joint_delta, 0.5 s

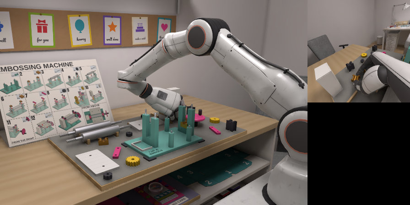R joints -3 52 69 -83 108 151, 704 -196 37, 32 -61 -72, -89 -46 0, 4, tips 21 50 176, 23 89 178, 9 62 96, -14 57 86, -30 58 77. Torso joints 474. Base. Camera -160 634 415, 75 -61 -27, -63 -78 2

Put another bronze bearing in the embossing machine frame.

R498418592490420513496t501510497i500490497m501501493r499502494l500502495 B500500500
